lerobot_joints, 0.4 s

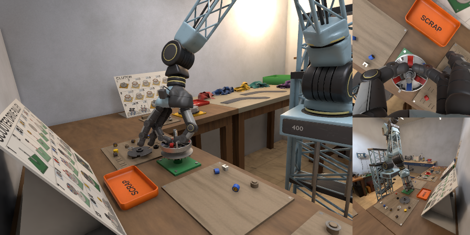R joints 9 21 -34 122 51 42 -13, 563 -287 78, 34 15 -93, 38 -93 -1, 5, tips 0 -18 158, 30 95 177, 0 11 161, -30 95 176. Torso joints 389. Base. Camera 950 187 321, -64 -73 -26, -73 67 -9
{"j1.pos": 9.4, "j2.pos": 21.3, "j3.pos": -34.1, "j4.pos": 122.3, "j5.pos": 51.0, "j6.pos": 41.6, "j7.pos": -12.7, "grip.pos": 4, "thumb_x.pos": 0.0, "thumb_y.pos": -17.6, "thumb_z.pos": 158.2, "index_x.pos": 30.3, "index_y.pos": 94.6, "index_z.pos": 176.6, "middle_x.pos": 0.0, "middle_y.pos": 11.1, "middle_z.pos": 160.6, "ring_x.pos": -30.3, "ring_y.pos": 95.0, "ring_z.pos": 176.4, "t1.pos": 388.8, "forward.pos": 0.0, "left.pos": 0.0, "turn_left.pos": 0.0}

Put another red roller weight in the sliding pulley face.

{"j1.pos": 8.1, "j2.pos": 19.2, "j3.pos": -35.3, "j4.pos": 121.7, "j5.pos": 48.1, "j6.pos": 42.6, "j7.pos": -9.7, "grip.pos": 9, "thumb_x.pos": 0.0, "thumb_y.pos": -22.1, "thumb_z.pos": 158.0, "index_x.pos": 30.3, "index_y.pos": 105.6, "index_z.pos": 170.6, "middle_x.pos": 0.0, "middle_y.pos": 17.5, "middle_z.pos": 160.5, "ring_x.pos": -30.3, "ring_y.pos": 106.0, "ring_z.pos": 170.4, "t1.pos": 388.8, "forward.pos": 0.0, "left.pos": 0.0, "turn_left.pos": 0.0}
